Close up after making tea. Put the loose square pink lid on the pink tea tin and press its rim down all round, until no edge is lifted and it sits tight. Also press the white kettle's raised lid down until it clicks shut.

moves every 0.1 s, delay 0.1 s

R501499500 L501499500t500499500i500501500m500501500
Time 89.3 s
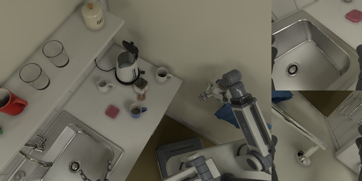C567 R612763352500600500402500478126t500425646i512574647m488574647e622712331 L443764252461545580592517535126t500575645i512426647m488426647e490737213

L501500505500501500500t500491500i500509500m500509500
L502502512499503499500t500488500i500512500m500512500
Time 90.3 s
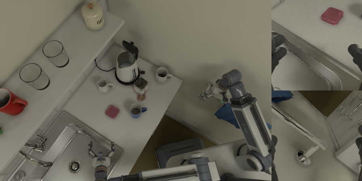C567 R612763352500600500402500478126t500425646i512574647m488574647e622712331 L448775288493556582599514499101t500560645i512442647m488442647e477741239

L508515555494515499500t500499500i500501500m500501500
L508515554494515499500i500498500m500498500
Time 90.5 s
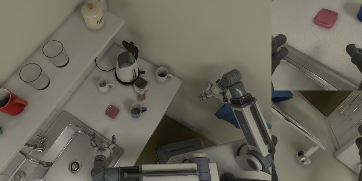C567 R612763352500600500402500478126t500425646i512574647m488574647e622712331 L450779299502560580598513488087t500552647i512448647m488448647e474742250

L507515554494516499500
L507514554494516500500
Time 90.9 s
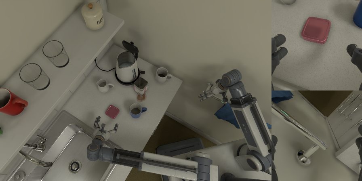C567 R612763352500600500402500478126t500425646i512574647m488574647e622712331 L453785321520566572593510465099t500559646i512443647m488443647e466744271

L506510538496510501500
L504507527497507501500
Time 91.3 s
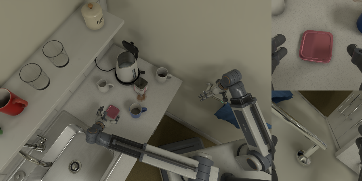C567 R612763352500600500402500478126t500425646i512574647m488574647e622712331 L455789334527570566588509454099t500559646i512442647m488442647e462745285

L501499501
hold
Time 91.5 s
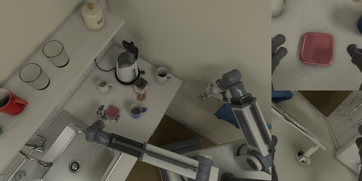C567 R612763352500600500402500478126t500425646i512574647m488574647e622712331 L455789334528569566588509454099t500559646i512442647m488442647e462745285

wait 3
L501497498
hold
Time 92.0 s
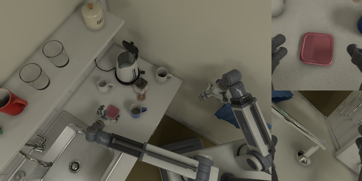C567 R612763352500600500402500478126t500425646i512574647m488574647e622712331 L455789334528569567588509454099t500559646i512442647m488442647e462745285

hold
hold
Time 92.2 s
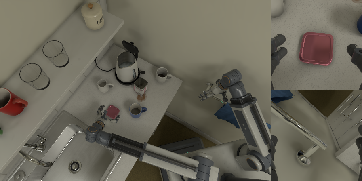C567 R612763352500600500402500478126t500425646i512574647m488574647e622712331 L455789334527569567588509454099t500559646i512442647m488442647e462745285

L502503503
L503508507500501500500
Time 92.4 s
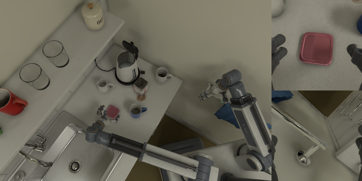C567 R612763352500600500402500478126t500425646i512574647m488574647e622712331 L455789334527569567588509454099t500559646i512442647m488442647e462745285

L503513510
L503515511
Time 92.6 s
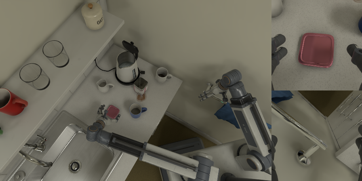C567 R612763352500600500402500478126t500425646i512574647m488574647e622712331 L456792336528569566588509453099t500559646i512442647m488442647e462748287

L503518509
L502519505
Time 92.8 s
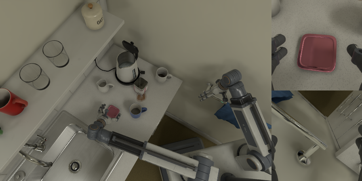C567 R612763352500600500402500478126t500425646i512574647m488574647e622712331 L456796338528569566588509453099t500559646i512442647m488442647e462751289

L502516502
L501512500
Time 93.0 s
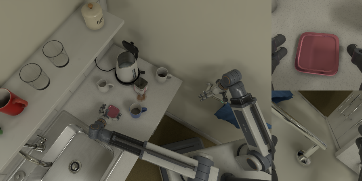C567 R612763352500600500402500478126t500425646i512574647m488574647e622712331 L456800339528569566588509453099t500559646i512442647m488442647e463754289

L501506500
hold
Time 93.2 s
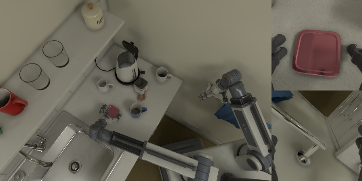C567 R612763352500600500402500478126t500425646i512574647m488574647e622712331 L456802339528569566588509453099t500559646i512442647m488442647e463756289

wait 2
Lt500490500i500507500m500507500
Lt500487500i500511500m500511500
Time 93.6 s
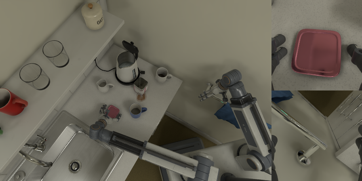C567 R612763352500600500402500478126t500425646i512574647m488574647e622712331 L457802339528569566588509453099t500559646i512443647m488443647e463756289

Li500511500m500511500
Lt500494500i500509500m500509500
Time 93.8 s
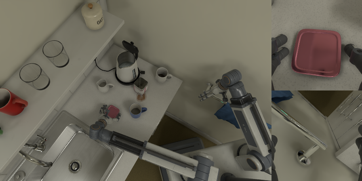C567 R612763352500600500402500478126t500425646i512574647m488574647e622712331 L457802339528569566588509453083t500550646i512450647m488450647e463756289

Lt500505500i500504499m500499499
Li500501500m500501500
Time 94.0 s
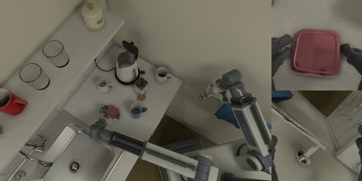C567 R612763352500600500402500478126t500425646i512574647m488574647e622712331 L457802339528569566588509453078t500548646i512454647m488452647e463756289

Lt500496501i500505500m500506500
Lt500483499i500513499m500516499
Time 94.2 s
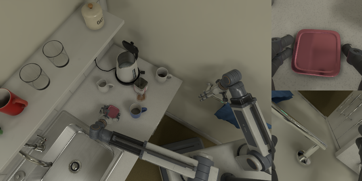C567 R612763352500600500402500478126t500425646i512574647m488574647e622712331 L457802339528569566588509453081t500552646i512455647m488452647e463756289

Lt500480499i500516499m500518499
Lt500481498i500513498m500519498
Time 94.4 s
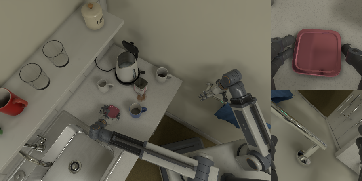C567 R612763352500600500402500478126t500425646i512574647m488574647e622712331 L457802339528569566588509453072t500547646i512462646m488454647e463756289

Lt500483498i500508499
Lt500489499i500501500m500516499
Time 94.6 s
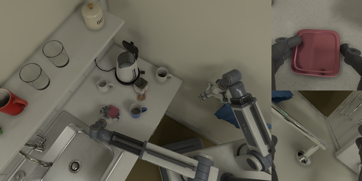C567 R612763352500600500402500478126t500425646i512574647m488574647e622712331 L457802339528569566588509453067t500546646i512470645m488453647e463756289

Lt500493500i500496501m500514500
Lt500496500i500494501m500512500
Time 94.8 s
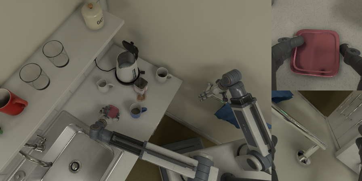C567 R612763352500600500402500478126t500425646i512574647m488574647e622712331 L457802339528569566588509453067t500546646i512471645m488452646e463756289

Lt500497500i500493501m500511500
Lt500498500m500510500
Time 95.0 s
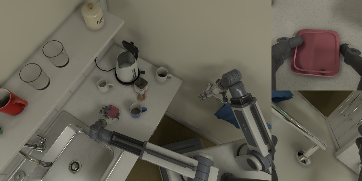C567 R612763352500600500402500478126t500425646i512574647m488574647e622712331 L457802339528569566588509453070t500547646i512468646m488453647e463756289

L501495499t500498500i500496500m500509500
L501487499t500498500i500497500m500508500
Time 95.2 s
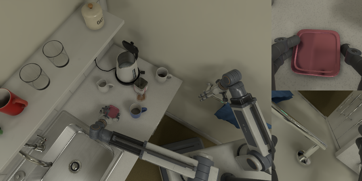C567 R612763352500600500402500478126t500425646i512574647m488574647e622712331 L457802339528569566588509453072t500548646i512465646m488453647e463755289

L503477501500499500500
L506466505500496500500t500494500i500501500m500509500
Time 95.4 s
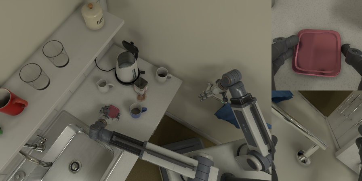C567 R612763352500600500402500478126t500425646i512574647m488574647e622712331 L457799339528569566588509454073t500549646i512463646m488454647e463752289

L513462511500491500500t500491500i500503500m500511499
L520465517500485500500t500490500
